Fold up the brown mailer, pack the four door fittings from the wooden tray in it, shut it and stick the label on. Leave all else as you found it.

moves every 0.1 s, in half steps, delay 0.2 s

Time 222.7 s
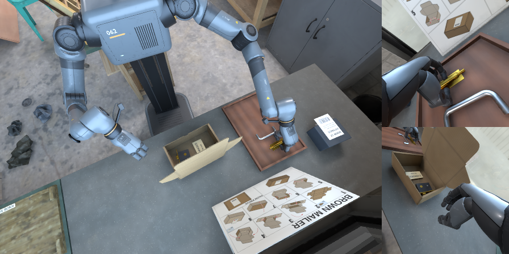C567 R434679303500600499578499438023t517527623i525567625m506567625r486567621e353672364 L597720317500600499455501589011t517476608i525440609m506456575r487460567e551647417

Lm500500497r500500497
Lm500500497r500500497
Lm500500497r500500497
hold
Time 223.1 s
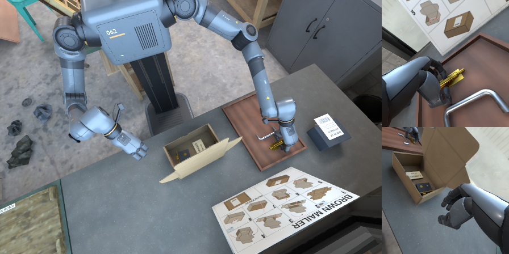C567 R434679303501600499578499438023t517527623i525567625m506567625r486567621e353672364 L597720317500600500455501589010t517473608i525439608m506456572r487460563e551647417

Lm500500497r500500497
L500506500
L500500500
L500494500m500500497r500499498
L500488502
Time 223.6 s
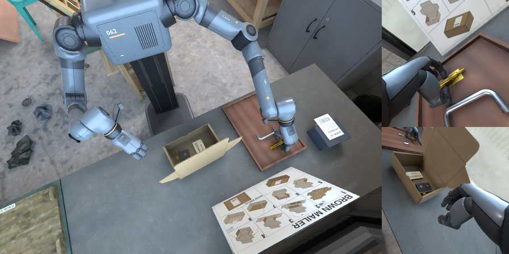C567 R434679303500600499578499438023t517527623i525567625m506567625r486567621e353672364 L597720317500600500455500589010t517473608i525439608m506456568r487460559e551647417

L500484502t501496498m500500497
L500482500m500499498r500499499
L500482498
L500484500r500499499
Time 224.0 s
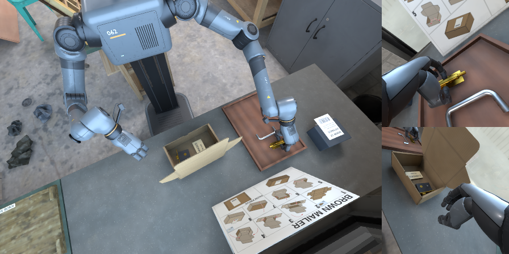C567 R434679303500600500578499438023t517527623i525567625m506567625r486567621e353672364 L597718317500600500455500589009t517472608i525439609m506456565r487459558e552646418

L500488500
hold
hold
hold
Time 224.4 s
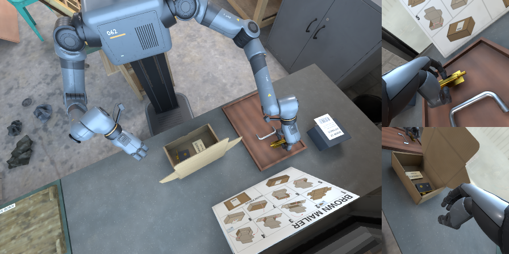C567 R434679303500600500578499438023t517527623i525567625m506567625r486567621e353672364 L597715317500600500455500589009t517472608i525439609m506455563r486458557e553645419

L491466506e512476520
L479434515
L466432524
L454446526
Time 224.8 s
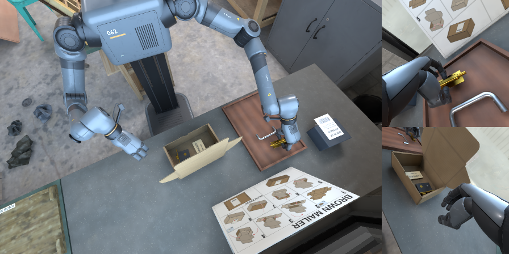C567 R434679303500600500578500438023t517527623i525567625m506567625r486567621e353672364 L596712317500600500455500589009t517472608i525439609m506455563r486458557e554643421

L444452524500498500500
L432458525
L424464526
L418468528
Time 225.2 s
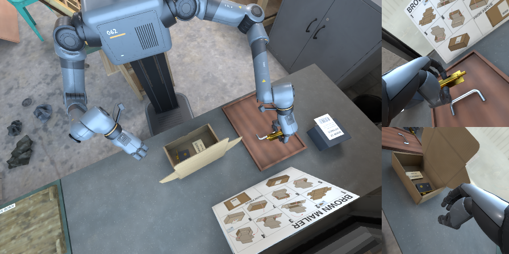C567 R434679303500600500578499438023t517527623i525567625m506567625r486567621e353672364 L587699323501600500454500589009t517472608i525439609m506455563r486458557e557635431

L416474526
L417480522500498502500
L420486519
L421492521
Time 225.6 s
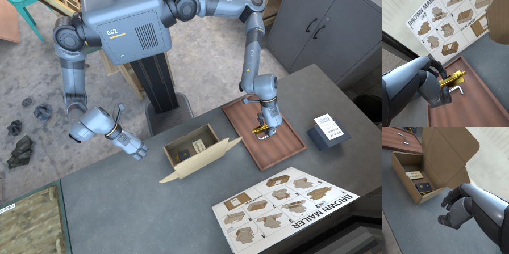C567 R434679303500600500578499438023t517527623i525567625m506567625r486567621e353672364 L569692328501600500454500589009t517472608i525439609m506455563r486458557e557630440

L417494522
L413494523e497504507
L412496521500498500500
L415496514
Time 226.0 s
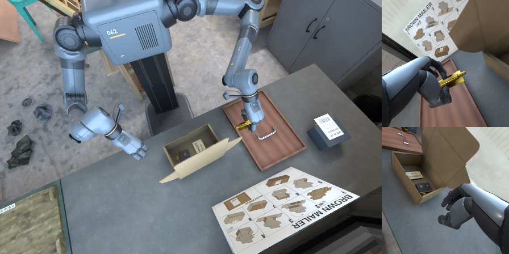C567 R434679303500600500578499438023t517527623i525567625m506567625r486567621e353672364 L551690333500600500453500588009t517472608i525439609m506455563r486458557e556631444

L415496506
L420498497
L425500483
L428500470
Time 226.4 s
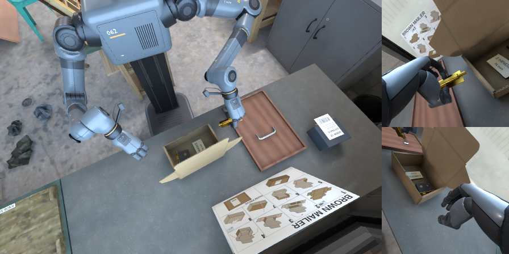C567 R434679303500600500578499438023t517527623i525567625m506567625r486567621e353672364 L531689336500600500452501588009t517472608i525439609m506455563r486458557e555636442

L428500458
L428502448500498502500
L428502442e468542409
L432502441e465532411
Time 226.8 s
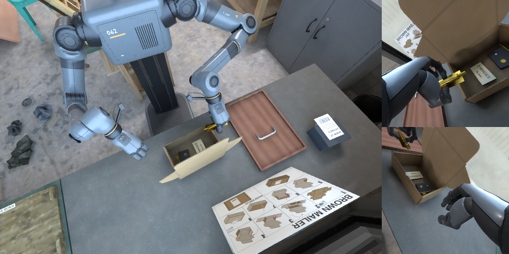C567 R434679303500600499578499438023t517527623i525567625m506567625r486567621e353672364 L515689330500600500452500588009t517472608i525439609m506455563r486458557e551648430

L439504441e460526418
L445508444e460520429
L454518448500500500500e463516440
L465532452e468514454
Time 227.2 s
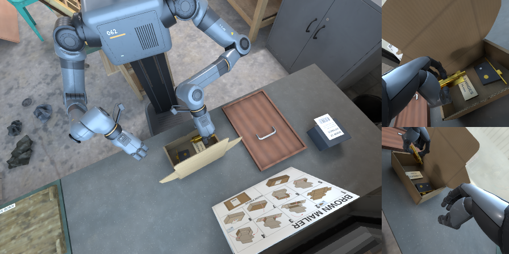C567 R434679303500600500578499438023t517527623i525567625m506567625r486567621e353672364 L500690317500600500451500587009t517472608i525439609m506455563r486458557e543656410

L477552458e471514471
L487572466e474516485
L496582480
L502582491
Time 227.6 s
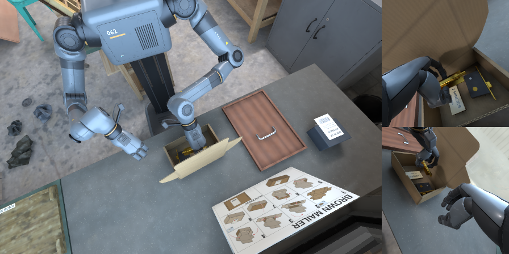C567 R434679303500600500578499438023t517527623i525567625m506567625r486567621e353672364 L492697306500600501451499587009t517472608i525439609m506455563r486458557e536659399

L504562499
L502538502
L500524502
L500514502
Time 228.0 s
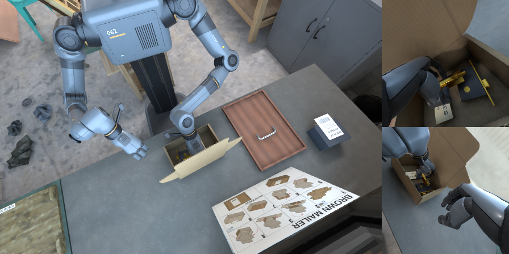C567 R434679303500600500578499438023t517527623i525567625m506567625r486567621e353672364 L492714303500600501451499587009t517472608i525439609m506455563r486458557e532663399

L500506500
hold
hold
hold
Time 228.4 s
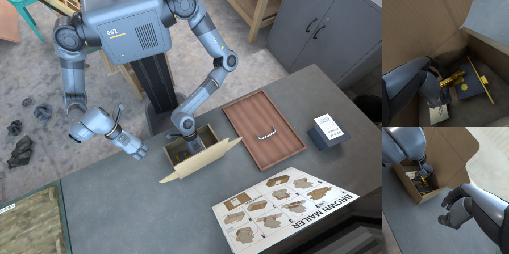C567 R434679303500600500578499438023t517527623i525567625m506567625r486567621e353672364 L492717303500600500451500587009t517472608i525439609m506455563r486458557e531664400

L500502500t502497499i500504498
Lt501499499i500501499
Lt500501500i500499500
Lt500502500
Lt500503500i500498500
Lt500503500i500497500
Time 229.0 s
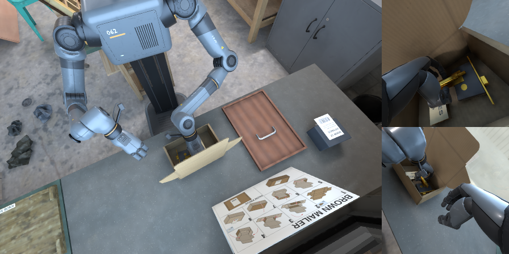C567 R434679303500600500578499438023t517527623i525567625m506567625r486567621e353672364 L492717303500600500451500587010t517473608i525439608m506455563r486458557e531664400

Lt500505500i501492500m500500502r500501502
Lt500505500i501489501m500501505r500501505
Lt500503500i501489501m500502507r500501505
Li501491501m500501508r500501506
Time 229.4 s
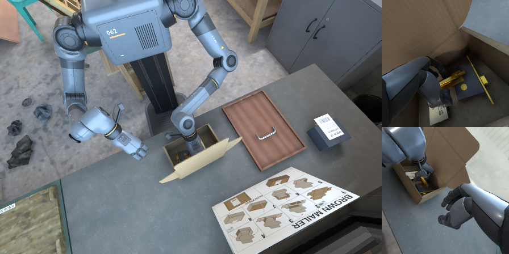C567 R434679303500600500578499438023t517527623i525567625m506567625r486567621e353672364 L492718303500600500451500587017t517477608i526434608m506455564r487458557e531664400

Li500498500m500500506r500501505
Lm500499504r500501504
Li500501500r500500503
Li500501500m500500501
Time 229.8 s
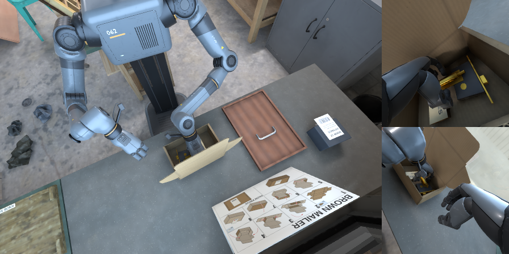C567 R434679303500600500578499438023t517527623i525567625m506567625r486567621e353672364 L492718303500600500451500587022t517479608i526426609m506456573r487460565e531664400

Li500501500m500500501
L500492500t501498499i500502500
L500452502t501500499i500501500e513486493
L500408502t501497499i500503499m500500499r500500499e520476490
L494388511t500495499i499505499m500500497r500500497e520476488
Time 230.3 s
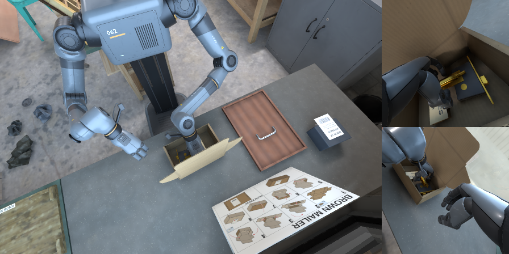C567 R434679303500600500578499438023t517527623i525567625m506567625r486567621e353672364 L492717303500600500451500587021t517479608i526428609m506456575r487460567e531664400

L493392526t500497500i500503500m500500501r500501500e519478494
L513422550t500499500m500500501r500500501
L538454576t500502501i500500501r500500502
L567474584i500501500
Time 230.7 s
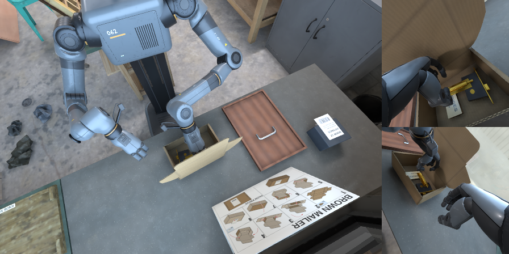C567 R434679303500600500578499438023t517527623i525567625m506567625r486567621e353672364 L491695306500600500451500587015t518475607i526432608m506456573r487460565e535659398

L588482579t500498500i500504499m500500498r500500498
L600488569502502500500t500499500i500500501m500500501r500501500e558446608
L604490558i500499501m500500501r500500501e551432606
L603492554500502500500m500500501r500500501e538424604
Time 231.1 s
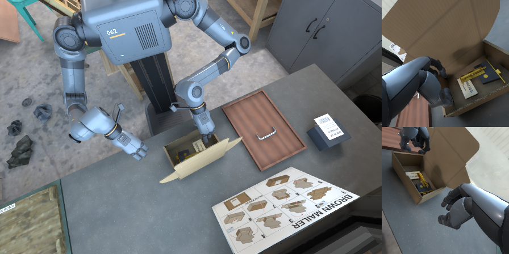C567 R434679303500600500578499438023t517527623i525567625m506567625r486567621e353672364 L504687323500600500451500587016t517476608i526433608m506456574r487460566e546654417

L603494554500504500500i500499500
L600496548
L596498539500502500500
L601502513500504498500
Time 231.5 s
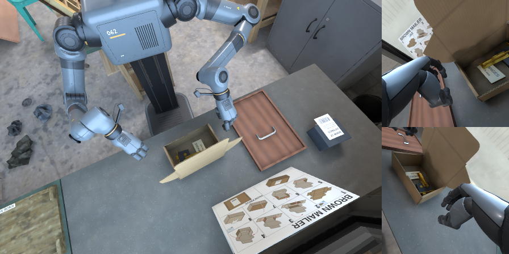C567 R434679303501600500578499438023t517527623i525567625m506567625r486567621e353672364 L527685335500600500454500589015t518475608i526432609m506456575r487460567e555638440

L610506487502504498500
L617510463502504500500
L618514450
L612518452500502500500
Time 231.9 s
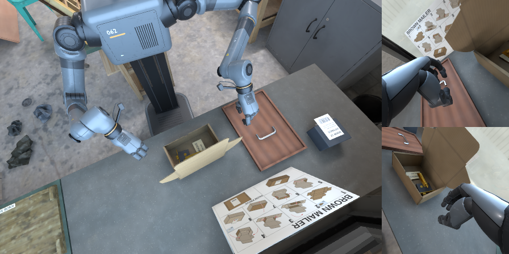C567 R434679303501600499578499438023t517527623i525567625m506567625r486567621e353672364 L550686339500600500456500590015t518475608i526432609m506456575r487460567e556626449

L602526460500504498500
L583550476
L563568491
L535550499
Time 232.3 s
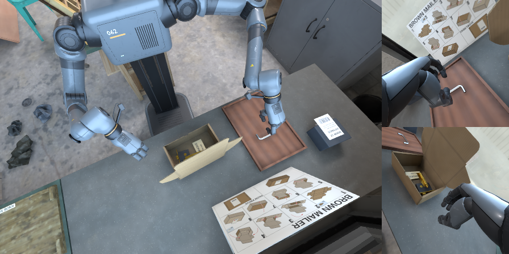C567 R434679303500600500578499438023t517527623i525567625m506567625r486567621e353672364 L575690328500600501459499591015t518475608i526432609m506456575r487460567e558629440

L508520500500500500500
L498502500
hold
hold
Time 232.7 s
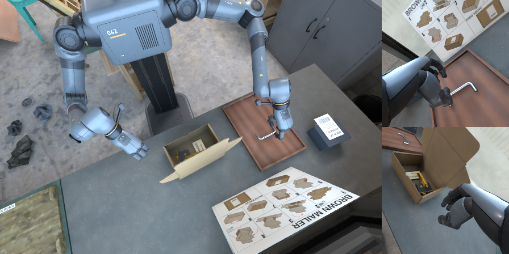C567 R435679303500600500578499438023t517527623i525567625m506567625r486567621e353672364 L584699327500600500459500591015t518475608i526432609m506456575r487460567e557634436

hold
L502540500500494500500
L504574499500488500500
L504574499500490500500
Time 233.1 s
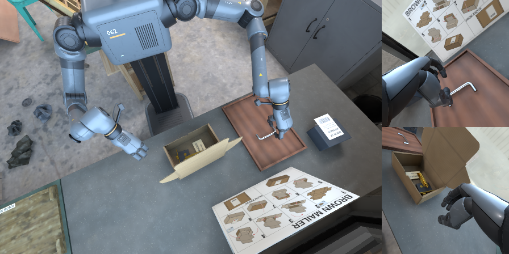C567 R434679303500600500578499438023t517527623i525567625m506567625r486567621e353672364 L584699327500600500459500591015t518475608i526432609m506456575r487460567e557634436

L502558500
L500546500500498500500
L498536500
L498528500
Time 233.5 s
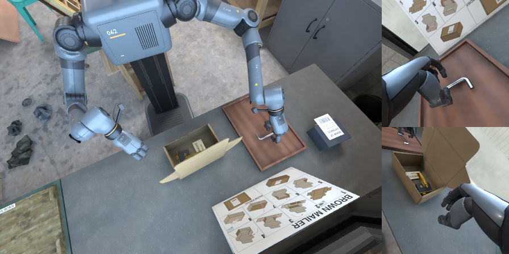C567 R434679303500600500578499438023t517527623i525567625m506567625r486567621e353672364 L585714327500600500454499589015t518475608i526432609m506456575r487460567e553644434

L500518502
L502508500
hold
hold
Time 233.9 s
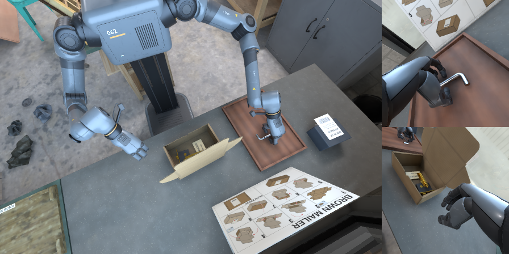C567 R434679303500600500578499438023t517527623i525567625m506567625r486567621e353672364 L585720327500600500453500588015t518475608i526432609m506456575r487460567e552647432

L500504502500500500500
hold
Lt500497500i500502500
Lt500495500i500505500
hold
Li500504500
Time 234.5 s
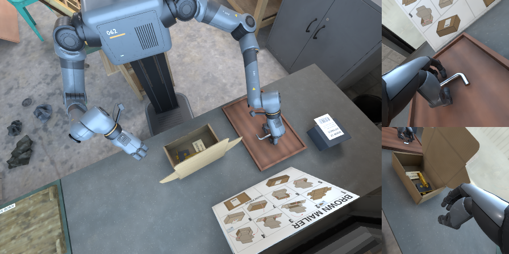C567 R434679303500600500578499438023t517527623i525567625m506567625r486567621e353672364 L585720327500600500453500588014t518474607i526433609m506456575r487460567e552647432

Li500504500
Lt500499500i500504500
Lt500498501i500504501
Lt500497501i500504501
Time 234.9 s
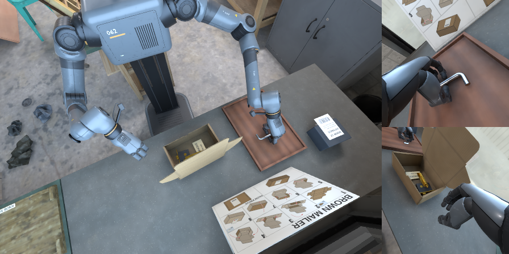C567 R434679303500600500578499438023t517527623i525567625m506567625r486567621e353672364 L585720327500600500453500588007t518470607i525439608m506456575r487460567e552647432

Li500504500
L498504500t500497500i500505500
Lt500501500i500501500
Lt500498499i500502499m500500499r500500499
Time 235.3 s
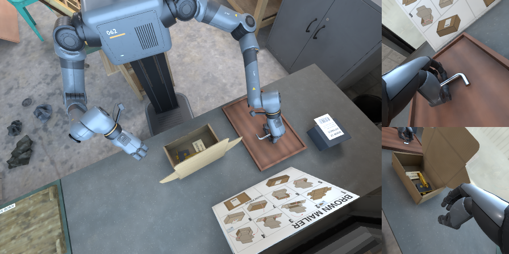C567 R434679303500600499578499438023t517527623i525567625m506567625r486567621e353672364 L585720327500600500453500588003t518468608i525443609m506456575r487460567e552647432

Lt501496498i500504497m500500497r500500497
Lt501495498
Lt501494498i500506497m500500497r500500497
Lm500500497r500500497
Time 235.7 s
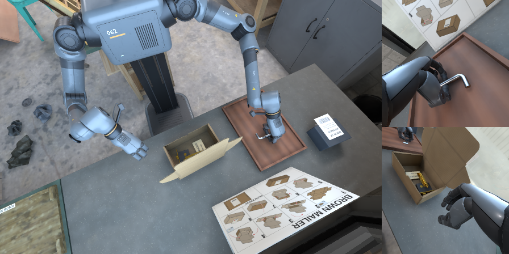C567 R434679303500600500578499438023t517527623i525567625m506567625r486567621e353672364 L585720327500600500453500588001t518468607i525444608m506456573r487460565e552647432

Lm500500497r500500497
Lm500500497r500500497
hold
L502502500m500500497r500499497
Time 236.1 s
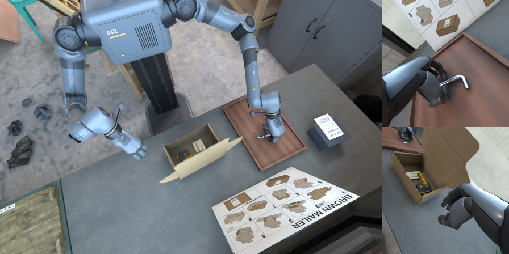C567 R434679303500600500578499438023t517527623i525567625m506567625r486567621e353672364 L585720327500600500453500588000t517467607i525445608m506456570r487460561e551647432

L503494495
L504480491500502500500
L504452491t501494498m500500497r500499498e515470501
L499428496e519456512
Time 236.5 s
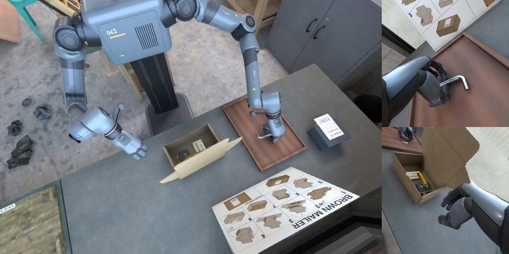C567 R434679303500600500578499438023t517527623i525567625m506567625r486567621e353672364 L585720327500600500453500588000t517467607i525445608m506456566r487459558e552647432

L491424504498500498500
L479432508
L456440513496498499500
L430448519495496497500
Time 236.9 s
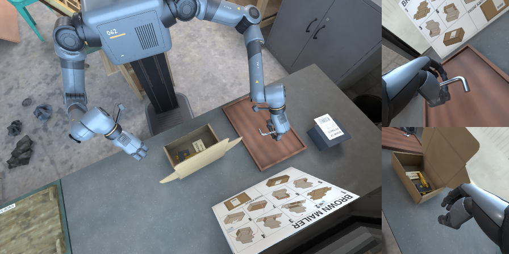C567 R434679303500600500578499438023t517527623i525567625m506567625r486567621e353672364 L584705326501600499454501589000t516467607i525445608m506456564r487458557e555640434

L413456523495498497500
L405462522495498497500
L404474520496498499500
L410482517496498499500
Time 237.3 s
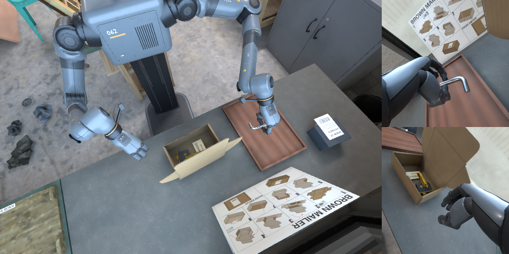C567 R434679303500600500578500438023t517527623i525567625m506567625r486567621e353672364 L568694330503600495452505588000t516467607i525445608m506456564r487458557e555635443

L409488515495498497500
L409492515493500497500e490520508
L406492512493502497500
L408494507495500497500
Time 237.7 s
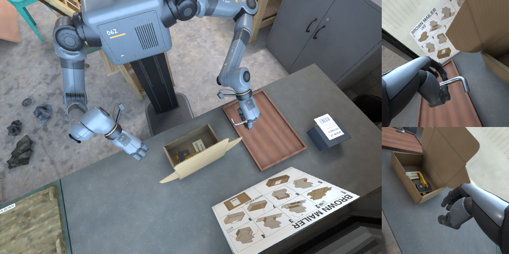C567 R434679303500600500578500438023t517527623i525567625m506567625r486567621e353672364 L547691334505599491451510587000t516467607i525445608m506456564r487458557e553638448

L411494496493500497500t503493497m500499499r500499500
L415498483493500497500
L418500470495500497500
L421500457495502497500
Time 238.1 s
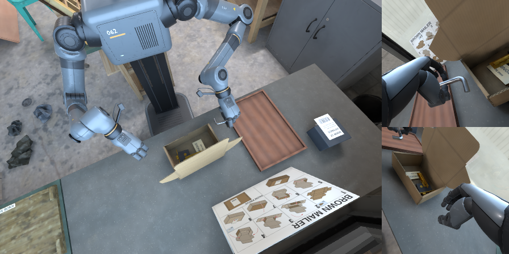C567 R434679303500600500578499438023t517527623i525567625m506567625r486567621e353672364 L528689335508599486451516586000t517467607i525445608m506455563r486458556e550646447

L422502449493502497500
L423502445493500497500e464548418
L426502442493500497500e462538416
L431502443493500497500e459532423
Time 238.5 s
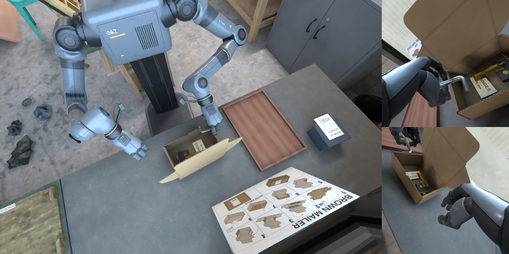C567 R434679303500600500578499438023t517527623i525567625m506567625r486567621e353672364 L510690325511598481452521585000t517467607i525445608m506455563r486457556e544659432

L440508447493500495500e460526435
L449518452491500496500e464520446
L458544456489502496500e466518464
L469570462489502494500e469518480
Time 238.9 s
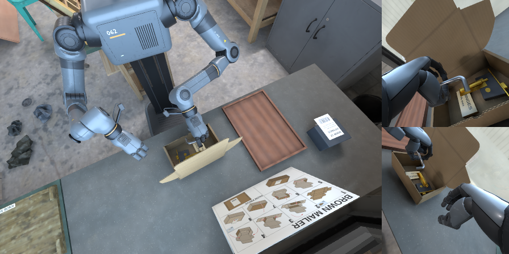C567 R434679303500600500578499438023t517527623i525567625m506567625r486567621e353672364 L496691312514596476453528584000t517467607i525445608m506455563r486457556e535667415

L485582477e476514495
L498580492e485510505
L504562499e491508508
L502538502e495506505
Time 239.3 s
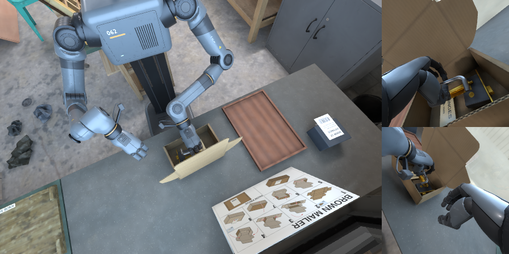C567 R434679303500600500578499438023t517527623i525567625m506567625r486567621e353672364 L490706305517594471454534582000t517467607i525445608m506455563r486457556e528670409

L500522502e497504503
L500514502e498502502
hold
hold
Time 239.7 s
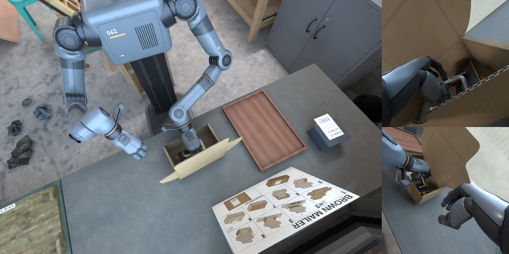C567 R434679303500600500578499438023t517527623i525567625m506567625r486567621e353672364 L491714305517594471454534582000t517467607i525445608m506455563r486457556e526672411

hold
L500502500
L500504500t502495498i500504498
Lt501498500i500501500
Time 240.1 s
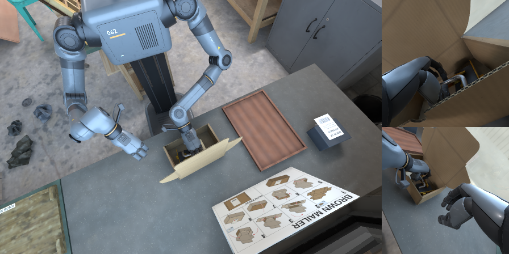C567 R434679303500600500578499438023t517527623i525567625m506567625r486567621e353672364 L491715305516594471454534582000t517467607i525445608m506455563r486457556e526672411

Lt500501500i500499500
Lt500502500i500499500
Li500498500
Lt500502500i500497501
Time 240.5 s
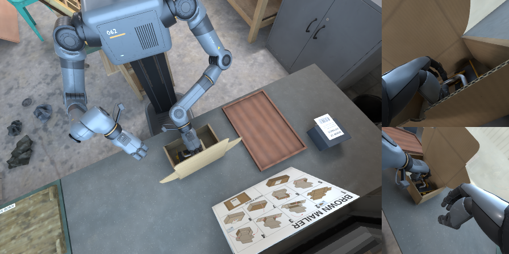C567 R434679303500600499578499438023t517527623i525567625m506567625r486567621e353672364 L491715305516594470454534582002t517468608i525444608m506455563r486457556e526672411

Lt500506500i501491501m500501502r500501502
Lt500508501i501486501m500501506r500501505
Lt500506500i501486500m500500507r500503507
Li500494500m500500506r500502507
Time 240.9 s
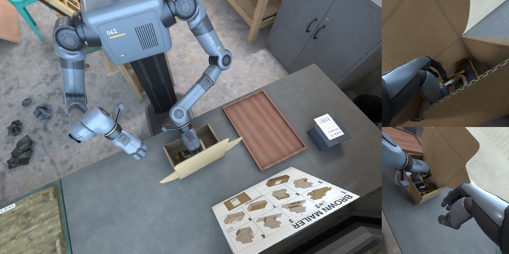C567 R434679303500600500578499438023t517527623i525567625m506567625r486567621e353672364 L491715305516594471454534582008t517472607i525439609m506455564r487458557e526672411

Li500501500m500500506r500501505
Lm500501505r500500503
hold
Lr500500501
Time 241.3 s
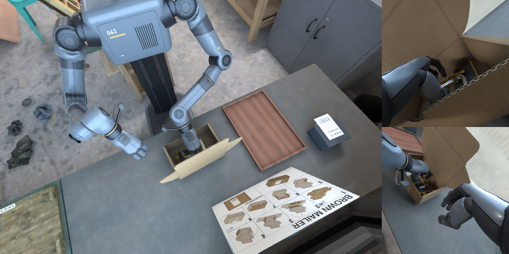C567 R434679303500600500578499438023t517527623i525567625m506567625r486567621e353672364 L491715305516594471454534582016t517476607i526431609m506456572r487460565e526672411

Lt500499500
L500496500t500498500i500501500
L502476498i500502500
L502450498504500501500i500501500
L500428500507500505500e512488487
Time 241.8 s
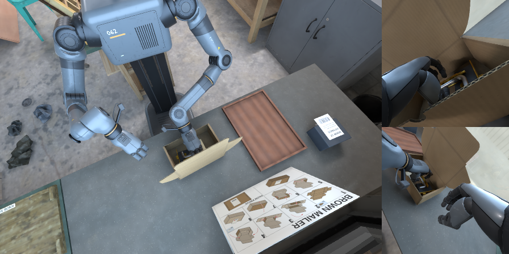C567 R434679303500600500578499438023t517527623i525567625m506567625r486567621e353672364 L491715305516594471454534582014t517475607i526432609m506457574r487460566e526672411

L501418506509500506500e515484485
L503412514510500508500e514486491
L507414525506500511500e517488503
L526426537501500516500e529486531
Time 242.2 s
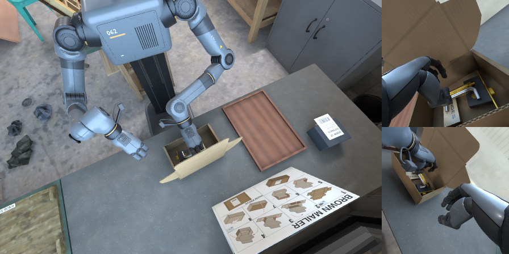C567 R434679303500600500578499438023t517527623i525567625m506567625r486567621e353672364 L491699305513596476453527584013t517474607i526433609m506457575r487460566e529669409

L547440547496502521500
L569448557495502524500
L585454562495502526500
L590458561493502526500
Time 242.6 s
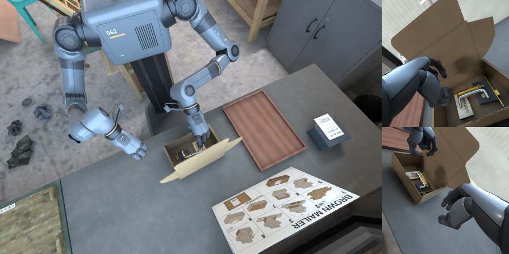C567 R434679303501600500578499438023t517527623i525567625m506567625r486567621e353672365 L498683314499597476451521585013t517474607i526433609m506457575r487460566e535666416

L592462556493500526500
L592466548492502530500e515448609
L592468538491502537500
L594470531490502539500
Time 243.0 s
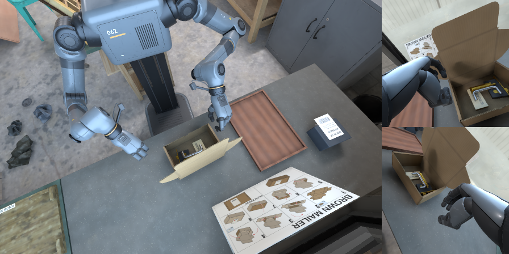C567 R434679303501600500578499438023t517527623i525567625m506567625r486567621e353672364 L517674327478593471448514584013t517474607i526433609m506457575r487460566e543658442

L598472526490502541500
L603476521490502541500
L595478517490502539500
L559486510493502524500
